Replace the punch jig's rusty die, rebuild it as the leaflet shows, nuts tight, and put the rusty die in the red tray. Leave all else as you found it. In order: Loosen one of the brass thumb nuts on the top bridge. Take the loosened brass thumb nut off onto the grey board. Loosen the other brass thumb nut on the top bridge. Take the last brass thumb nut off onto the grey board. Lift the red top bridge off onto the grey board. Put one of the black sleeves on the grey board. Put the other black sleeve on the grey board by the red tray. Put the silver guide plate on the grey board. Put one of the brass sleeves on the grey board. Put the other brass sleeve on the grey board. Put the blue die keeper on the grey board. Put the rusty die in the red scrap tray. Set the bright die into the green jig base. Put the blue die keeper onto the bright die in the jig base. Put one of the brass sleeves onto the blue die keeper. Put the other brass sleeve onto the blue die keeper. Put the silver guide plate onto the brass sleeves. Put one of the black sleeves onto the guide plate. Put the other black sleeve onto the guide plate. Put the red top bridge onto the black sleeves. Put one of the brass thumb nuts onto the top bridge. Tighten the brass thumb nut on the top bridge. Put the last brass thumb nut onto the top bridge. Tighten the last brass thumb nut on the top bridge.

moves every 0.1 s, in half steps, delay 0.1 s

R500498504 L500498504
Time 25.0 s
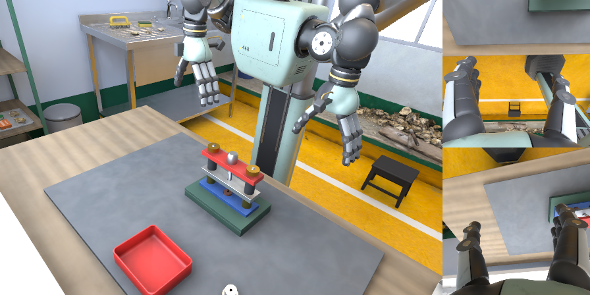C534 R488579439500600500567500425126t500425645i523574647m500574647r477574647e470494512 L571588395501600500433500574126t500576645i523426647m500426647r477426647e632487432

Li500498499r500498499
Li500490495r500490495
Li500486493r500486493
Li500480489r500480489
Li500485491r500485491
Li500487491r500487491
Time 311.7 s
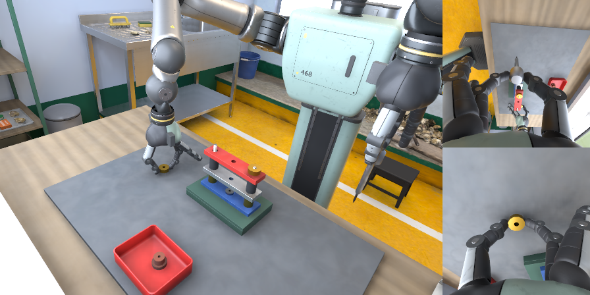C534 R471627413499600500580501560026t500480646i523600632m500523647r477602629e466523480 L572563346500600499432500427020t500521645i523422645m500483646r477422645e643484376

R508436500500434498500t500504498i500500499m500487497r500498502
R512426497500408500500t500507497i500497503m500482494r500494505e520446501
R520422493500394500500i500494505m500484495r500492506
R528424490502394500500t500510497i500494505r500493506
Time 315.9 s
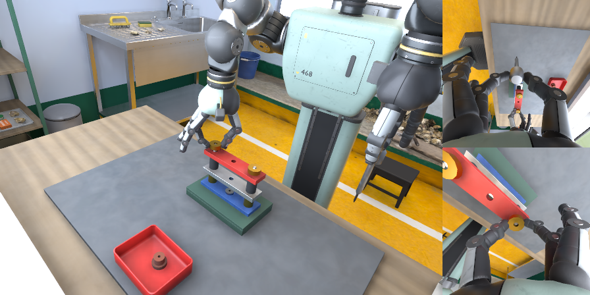C534 R506594396500600500401500513023t500479645i523577645m500519646r477584643e487497465 L572563346500600499432499427020t500521645i523422645m500483646r477422645e643484376

R500496502498622502500
R498496502500620500500
R498498502500622500500
R500498502500620500500e496510494
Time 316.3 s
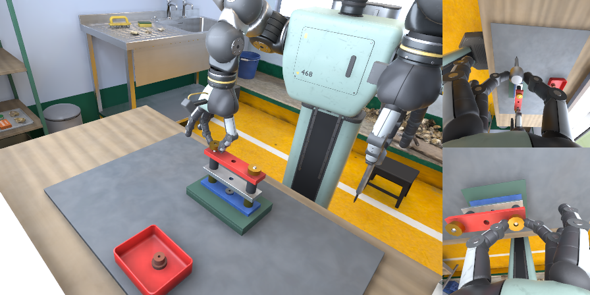C534 R506594396500600500448500585023t500479645i523577645m500519646r477584643e483502464 L572563346500600500432500427020t500521645i523422645m500483646r477422645e643484376

R500496502498620500500e502496498
R500496502498620502500
R500498502500618502500e504498496
R500498502500622500500
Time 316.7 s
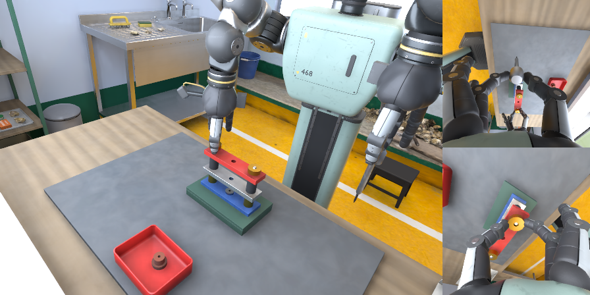C534 R506594395500600500545500589023t500479645i523577645m500519646r477584643e483502464 L572563346500600500432500427020t500521645i523422645m500483646r477422645e643484376

R500496502500620500500e506496498
R500498502500618500500e504498498
R500496504500618500500e500502496
R500498504498620500500e500500498
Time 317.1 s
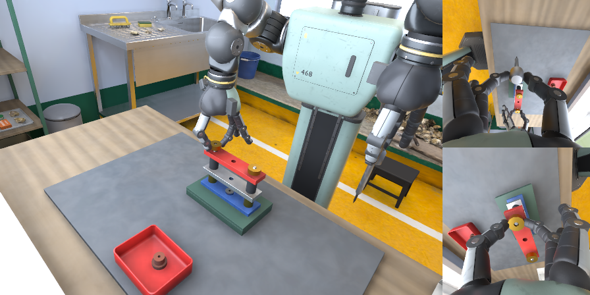C534 R506594395500600500598500522023t500479645i523577645m500520646r477584643e483502464 L572563346500600499432500427020t500521645i523422645m500483646r477422645e643484376

R500498502498620500500
R502496502500622500500e506498496
R502498502500622500500
R502498502500620502500e506496496
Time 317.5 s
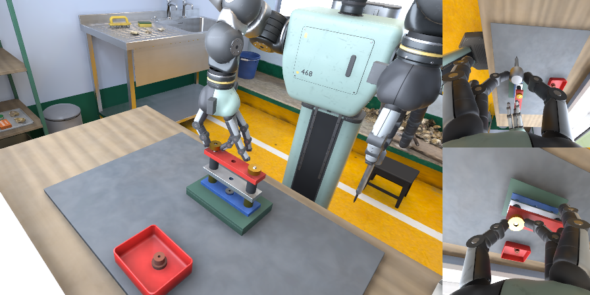C534 R506594395500600500584500446023t500479645i523577645m500519646r477584643e483503464 L572563346500600499432500427020t500521645i523422645m500483646r477422645e643484376

R500498502500620500500e504498496
R502496502500620500500e502498498
R500496502500622500500e502500498
R500498502498620500500
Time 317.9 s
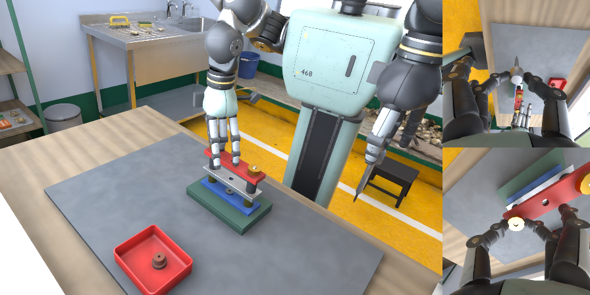C534 R506594395500600500510500401023t500479645i523577645m500519646r477584643e484502464 L572563346500600499432500427020t500521645i523422645m500483646r477422645e643484376

R502498502498610500500e492516494
R502496500500572500500
R500496500
hold
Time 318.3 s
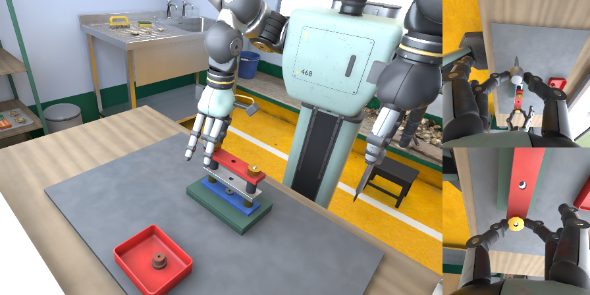C534 R506594396500600500449500414023t500479646i523577645m500519646r477584643e482504464 L572563347500600499432499427020t500521645i523422645m500483646r477422645e643484376

hold
Rt500508498m500490497r500504498
R502498500500488500500t500503499m500497499r500501499
R502498500500446500500t500499500m500501500r500499500
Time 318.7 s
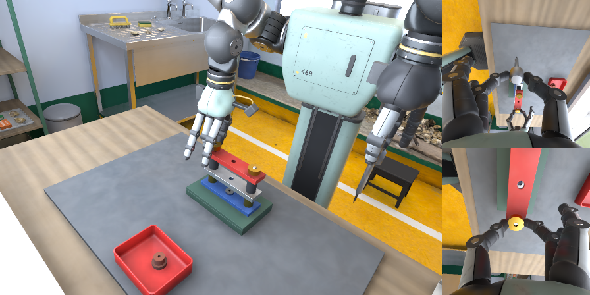C534 R506594395500600500451500413023t500478646i523577645m500519646r477585642e482504464 L572563346500600499432500427020t500521645i523422645m500483646r477422645e643484376

R502498502500404500500r500499501e512484499
R502498502500382500500t500499500m500501500r500497502
R502498502500380500500m500501500e516478501
R500498502500380500500t500497500i500505498m500503500r500503499
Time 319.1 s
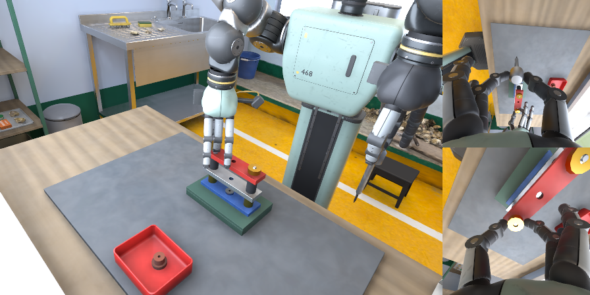C534 R507594395500600500527500404028t500476646i523577645m500521647r477583644e485500464 L572563346500600499432500427020t500521645i523422645m500483646r477422645e643484376

R500498504500380500500t500497499m500503500r500505497e518478501
R500500504500380498500i500504498
R500498504500380500500t500499499i500511494r500507495e520478499
R502498502500380500500t500501500i500514492r500510493
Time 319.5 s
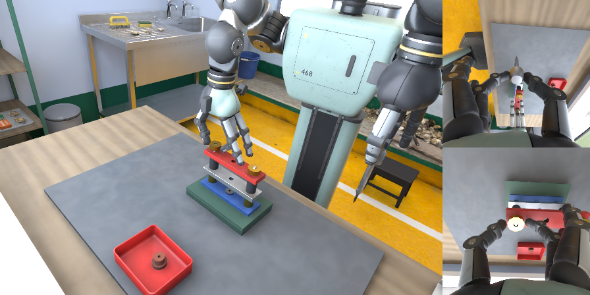C534 R506593395500600500596500473033t500473645i523586641m500524647r477588641e489495465 L572563346500600499432500427020t500521645i523422645m500483646r477422645e643484376

R502498502500382500500t500501500i500513491r500513490e524478499
R500500504500382500500i500510492
R500498504500382500500i500508494e526478499
R500498504500382500500i500507494r500507494
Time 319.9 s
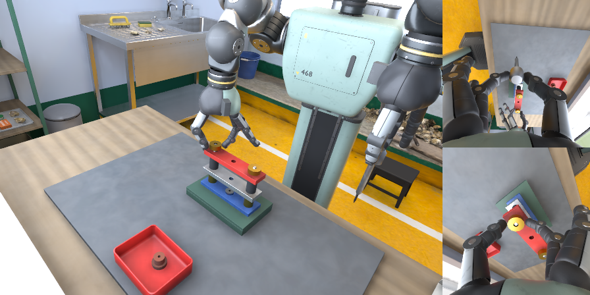C534 R506594395500600500588500548032t500474645i523598633m500524647r477596635e494490465 L572563346500600500432500427020t500521645i523422645m500483646r477422645e643484376

R500498504500386500500r500507494
R500498502500388498500i500502498r500504496e508496496
R500498502500386500500r500503497e498506494
R498500502500388500500
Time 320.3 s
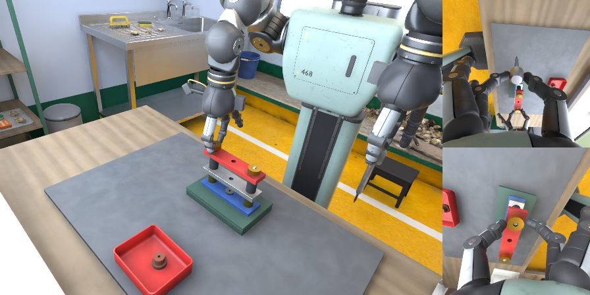C534 R506593395500600500521500598032t500474645i523602629m500524647r477601630e496488466 L572563346500600499432499427020t500521645i523422645m500483646r477422645e643484376

R498500502500386500500e498504496
R500498502500386500500
R500498502500386500500e496504496
R500498504500384500500 Lt500487495m500518493
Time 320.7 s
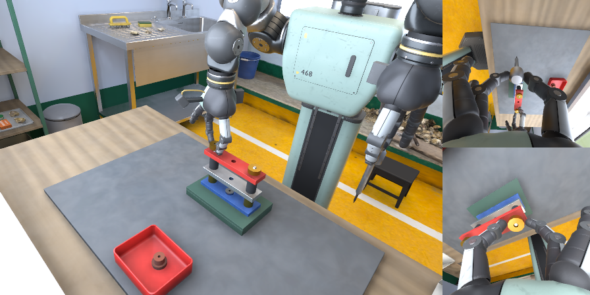C534 R506594396500600500441500581032t500474645i523602629m500524647r477602629e496488465 L572563346500600499432500427020t500521645i523422645m500483646r477422645e643484376

R500498502500384498500e500502498
R500498502500386500500e496506496
R502498502500388500500e498506496
R500498502500386500500
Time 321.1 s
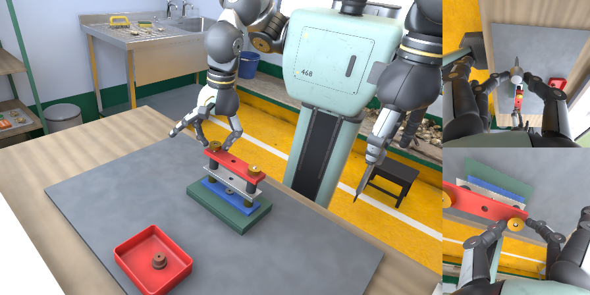C534 R506594395500600500400500498032t500474645i523602629m500524647r477602629e496488465 L572563346500600500432500427020t500520644i523422645m500482646r477422645e643484376

R500498502500384500500
R502498502500404498500
R502500504500450498500
R500498502
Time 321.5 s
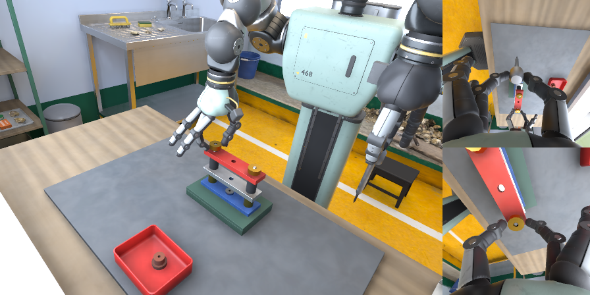C534 R506594395500600500416500446032t500474645i523602629m500524647r477602629e500485465 L572563346500600499432499427020t500520644i523422645m500482646r477422645e643484376

hold
hold
R500498502500502502500t500504500m500497500
R500498502500504502500t500506500m500495500
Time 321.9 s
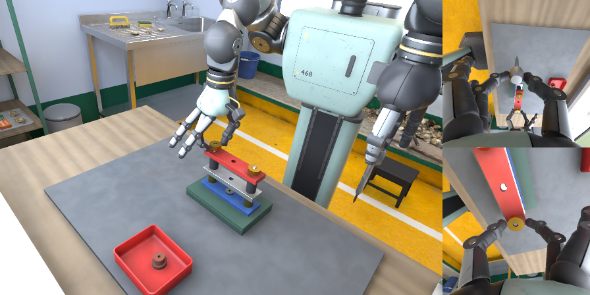C534 R506593395500600500416500446031t500474645i523602629m500524647r477602629e500485465 L572563346500600499432500427020t500520644i523422645m500482646r477422645e643484376

R500498502500506500500m500495500
R500500502500514500500t500501500m500495500
R500500502500552500500t500502499m500498499e470524496
R500498502498594500500t500506498i500498502m500493498r500498502e444548497
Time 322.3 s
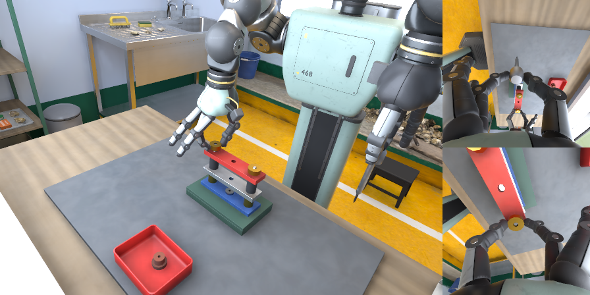C534 R506593395500600500407500463026t500476646i523602629m500520647r477602629e497487465 L572563346500600499432499427020t500520644i523422645m500482646r477422645e643484376

R498500504498614500500t500510497i500495504m500488496r500494505
R498500504500620500500t500510497i500494505m500486495
R500498502500620500500i500494505m500488496r500494505
R502498502500620502500i500494505r500494505
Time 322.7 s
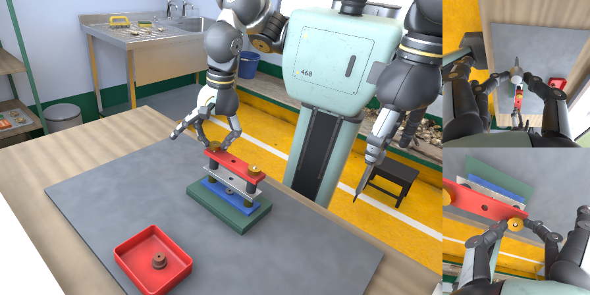C534 R506594396500600500412500547024t500477645i523597634m500519646r477597634e488495465 L572563346500600499432499427020t500520644i523422645m500482646r477422645e643484376

R500498502500618500500t500510497i500493505r500493505
R500498502500620500500i500493504r500493505
R500498502500618500500i500493504r500493504e494512494
R500498502500618500500i500493504r500493504
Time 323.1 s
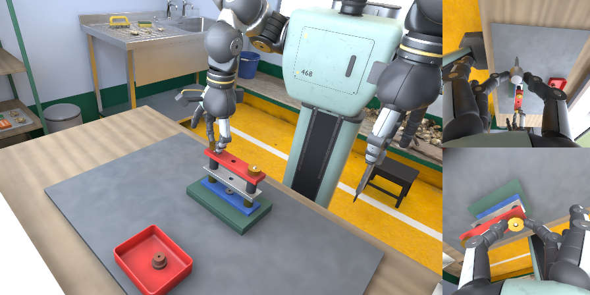C534 R506594396500600500480500598024t500478645i523589639m500519647r477589639e485500465 L572563346500600499432500427020t500520644i523422645m500482646r477422645e643484376

R500498502500620502500i500493504r500493504e494514492
R500498502500622502500i500493504r500493504
R500498502500620500500i500494503m500487495r500494503e500506494
R500498502500618500500i500495503e502500498
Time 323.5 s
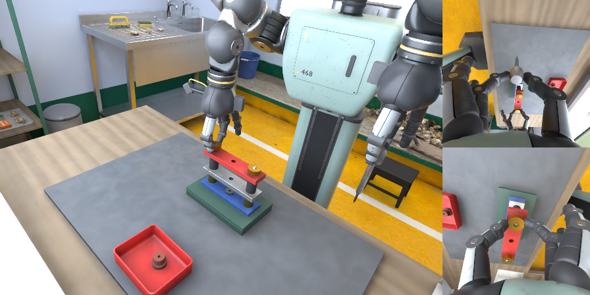C534 R506594396500600500564500577024t500479645i523581643m500520647r477581644e483502464 L572563346500600500432500427020t500520644i523422645m500482646r477422645e643484376

R502498502500618500500e500502496
R502498502500620502500t500508497r500498501e500502496
R500498502500620502500e506496498
R500498502500620500500
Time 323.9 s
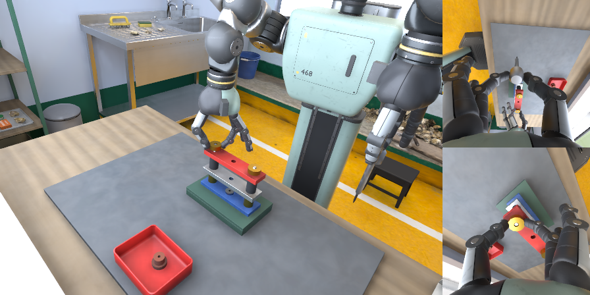C534 R506594396500600500599500487024t500479645i523578645m500520647r477578645e484502464 L572563346500600500432500427020t500520644i523422645m500482646r477422645e643484376

R500498502498618500500e502498498
R500498500498618500500
R500498500500620502500e504500494
R500498500500620500500e506498496
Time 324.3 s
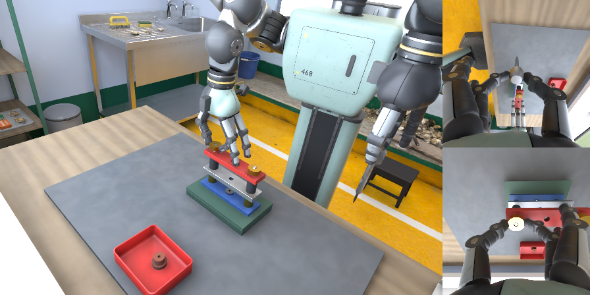C534 R506594395500600500562500422024t500478645i523578645m500520646r477578645e483502464 L572563347500600499432499427020t500520644i523422645m500482646r477422645e643484376

R500496500500620500500e500502498
R498498502500618500500e502498498
R498498502500620500500
R500496502498614502500e494512496
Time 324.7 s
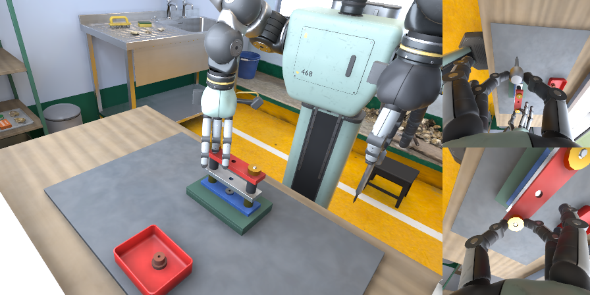C534 R506594395500600500478500403024t500478645i523578645m500519646r477578645e483503464 L572563346500600499432499427020t500520644i523422645m500482646r477422645e643484376

R498498502498570500500
R500498502500524500500
R500496502
hold
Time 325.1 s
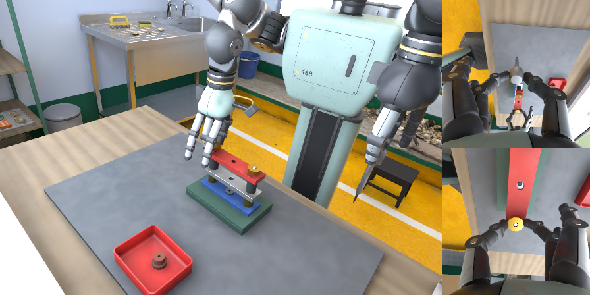C534 R506594395500600500449500414024t500477645i523578645m500519646r477578645e482504464 L572563346500600500432500427020t500520644i523422645m500482646r477422645e643484376

Rt500507498m500491497
Rt500502499m500497499
R500498502500488500500t500499500m500501500
R500498502500448500500
R500498502500406500500t500499500m500501500e512482501
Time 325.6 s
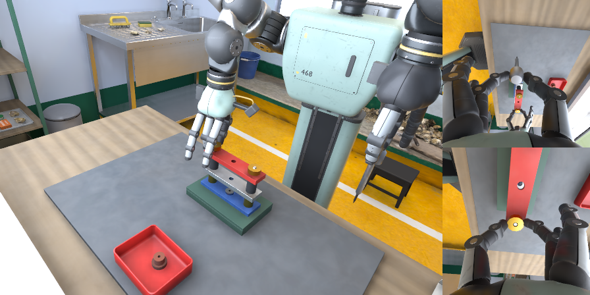C534 R506594395500600500456500410026t500476645i523578645m500520646r477578645e483503464 L572563346500600499432500427020t500520644i523422645m500482646r477422645e643484376

R502498504500384500500m500501500
R502498504500380500500t500498500m500502500e518478501
R502500502500380500500
R502500504500382500500t500499500m500501500e518478499
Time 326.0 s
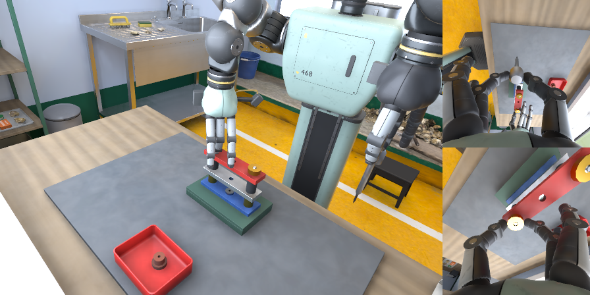C534 R506594395500600500538500408029t500475645i523578645m500522646r477578645e486498465 L572563346500600500432500427020t500520644i523422645m500482646r477422645e643484376

R502498504500382500500i500509495m500502500r500509495
R500498502500382500500i500514492r500514492
R500500504502380500500i500514492r500514492e522480497
R500498504500378500500i500513491r500513491
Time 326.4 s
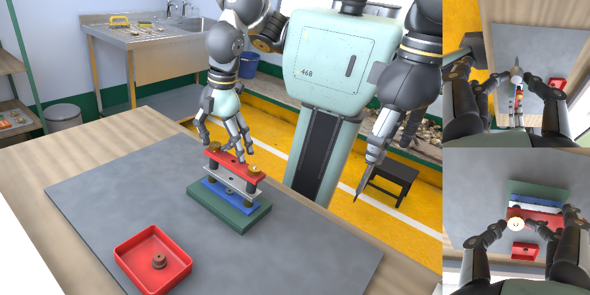C534 R506594395500600500596500472032t500474645i523587640m500523646r477587640e490493465 L572563346500600499432500427020t500520644i523422645m500482646r477422645e643484376

R502498502500382498500i500511492r500511492e526476499
R502498502500384498500i500509493r500509493
R500498502500382500500i500506495
R500498504500384500500r500503497e510494497
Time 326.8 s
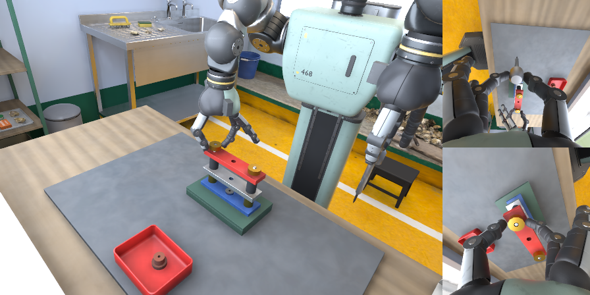C534 R506594395500600500582500557032t500474645i523600631m500524646r477600631e495489465 L572563346500600499432500427020t500520644i523422645m500482646r477422645e643484376

R500498504500386500500i500502498
R500500502500388500500e500502496
R498498502500386500500r500501499 Lm500519492
R498498502500386500500e498504498
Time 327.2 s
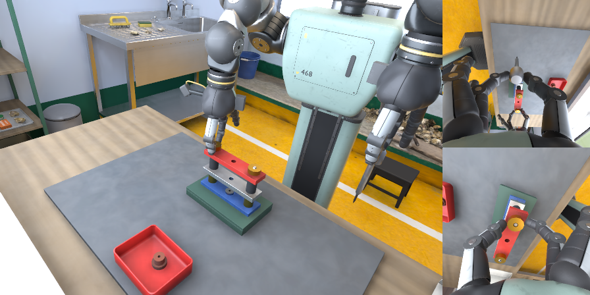C534 R506594396500600500500500600032t500474645i523602629m500524646r477602629e496488465 L572563346500600499432500427020t500520644i523422645m500482646r477422645e643484376

R500498502500386500500e498504498
R500500502500386498500e498504496
R500498502500384498500e498502496
R500498502500386500500e500502496
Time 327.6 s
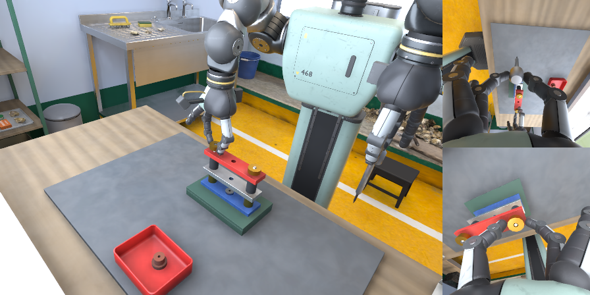C534 R506594395500600500433500574032t500474645i523603629m500524646r477602629e496488465 L572563346500600499432499427020t500520644i523422645m500482646r477422645e643484376

R500498502498386500500e498504496
R502500502500386500500
R502500502500386500500
R500498502500382500500
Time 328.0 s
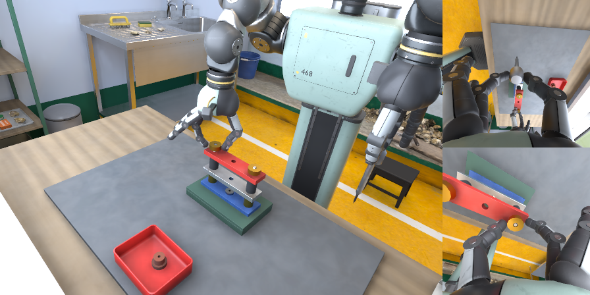C534 R506594395500600500400500498032t500474645i523603629m500524646r477602629e498486465 L572563346500600499432500427020t500520644i523422645m500482646r477422645e643484376

R500496504500402500500
R502498504500448500500
hold
hold
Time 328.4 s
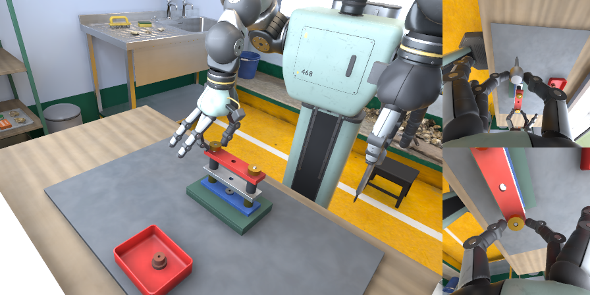C534 R506594395499600500416500445032t500474645i523603629m500524646r477602629e501484465 L572563346500600499432499427020t500520644i523422645m500482646r477422645e643484376

R498500502t500502500m500499500
R498498502500504500500t500506500m500495500
R500498502500506500500
R500498502500514500500t500501500m500495500e488512499
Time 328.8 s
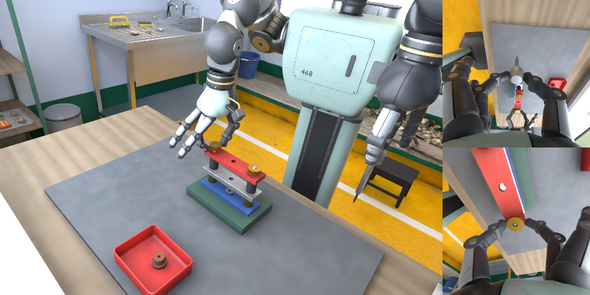C534 R506594395500600500415500447028t500476645i523603629m500521646r477602629e501484465 L572563346500600500432500427020t500520644i523422645m500482646r477422645e643484376

R500498502498552500500m500495500e458536498
R500498502498594500500t500504499i500499501m500496499e438554497
R498500504500616500500t500508497i500496504m500492497r500498502e440560493
R500500504500620500500t500512496i500494505m500487495r500495504
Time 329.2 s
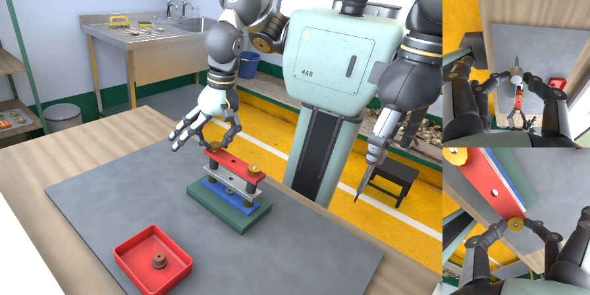C534 R506594395500600500400500504025t500476645i523602630m500519647r477602629e490494465 L572563346500600499432500427020t500520644i523422645m500482646r477422645e643484376

R500498504500618500500i500494505r500494505
R500498504500620500500i500494505m500489496r500494505
R500498502500620500500t500510497i500494505r500494505
R500498502500618502500i500493505r500493505e496512492
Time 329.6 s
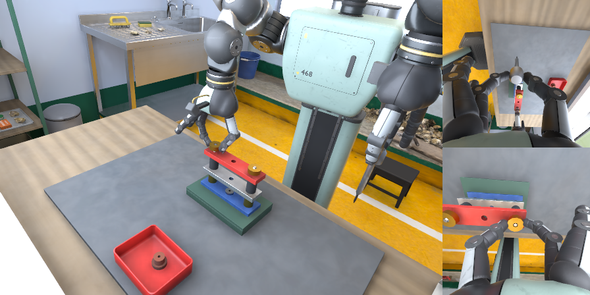C534 R506594396500600500432500573023t500477645i523596635m500518646r477596634e485500465 L572563346500600499432499427020t500520644i523422645m500482646r477422645e643484376

R502498502500620502500r500493504
R502498502500618500500r500493504e492514494
R500498502500618500500i500496503r500493504
R500498502500618500500i500495503m500487495r500493504e500502496
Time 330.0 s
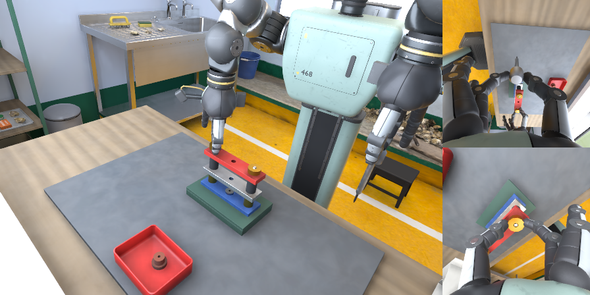C534 R506594396500600500513500599023t500478645i523589639m500519646r477588639e483503464 L572563346500600499432499427020t500520644i523422645m500482646r477422645e643484376

R500498502500620500500
R502496502498620502500i500499500r500494503e506496498
R500498502500620502500i500499500r500495503e504498498
R500498500500622500500i500498501e502500496
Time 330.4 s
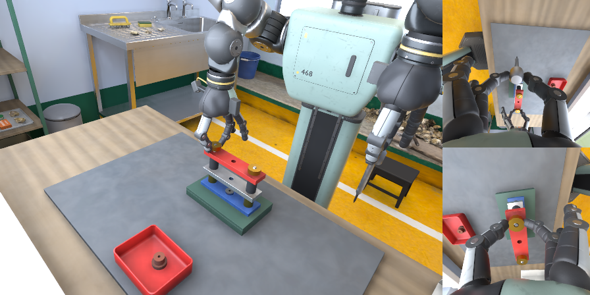C534 R506594396500600500585500552023t500479645i523585642m500520646r477581643e483502464 L572563346500600500432500427020t500520644i523422645m500482646r477422645e643484376

R500498500500622500500i500496502e502500496
R500498500498618500500e504496498
R500498500498618500500
R500498500500620500500i500497501r500499500e502500496
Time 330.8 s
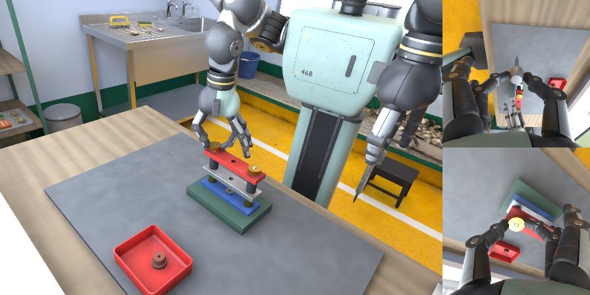C534 R506594396500600500594500466023t500479645i523582644m500520646r477578645e483503464 L572563346500600499432499427020t500520644i523422645m500482646r477422645e643484376

R500498500500620500500e506498496
R500496500500618502500e504498498
R498498500500618502500i500498501e502500498
R498498500500620500500
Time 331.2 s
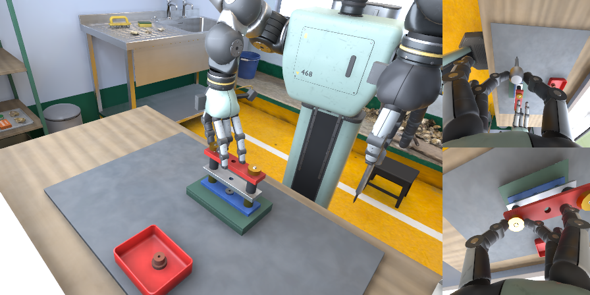C534 R506594395500600500533500406023t500478645i523579645m500519646r477577645e484502464 L572563346500600500432500427020t500520644i523422645m500482646r477422645e643484376

R498496502498622500500e498502498
R498498502498612500500e502496500
R498498502500572502500
R498496502500526500500
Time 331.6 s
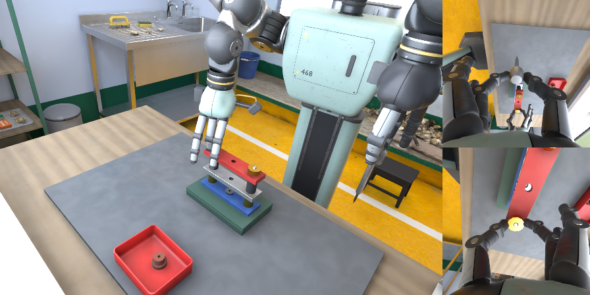C534 R506594395500600500453500412023t500478645i523578645m500519646r477577645e483503464 L572563346500600499432499427020t500520644i523422645m500482646r477422645e643484376

hold
hold
Rt500507498m500491497
R498498502500488500500t500502499m500497499
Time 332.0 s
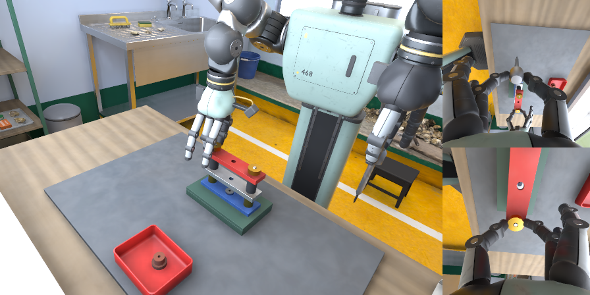C534 R506594395500600500448500414023t500478645i523578645m500519646r477577645e483503464 L572563346500600500432500427020t500520644i523422645m500482646r477422645e643484376

R498498502500446500500t500499500m500501500
R500498502500402500500e514480499
R502498502500382500500t500499500m500501500
R502498502500378500500m500501500
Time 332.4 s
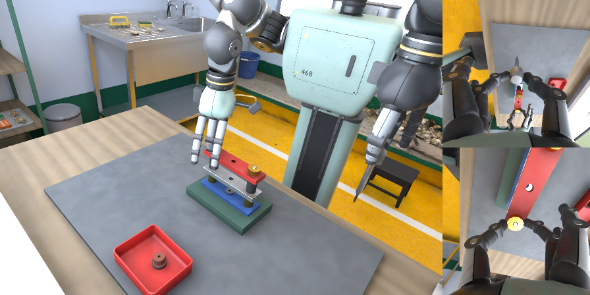C534 R506594395500600500494500400027t500476645i523578645m500520646r477577645e485500464 L572563346500600499432500427020t500520644i523422645m500482646r477422645e643483376

R502498504500380500500t500498500m500502500e518478501
R500498504500380500500
R502498504500378500500t500499500e522476501
R502498504500380498500
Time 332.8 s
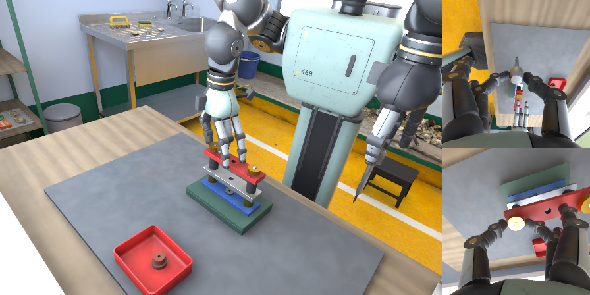C534 R506594395500600500575500434030t500474645i523578645m500522646r477577645e489495465 L572563346500600500432500427020t500520644i523422645m500482646r477422645e643484376

R500498504500382500500e522478499
R500500502500380500500i500510495r500510495
R500498502500380500500i500514492m500501500r500516491e526478499
R500498504500382498500i500514492r500516491
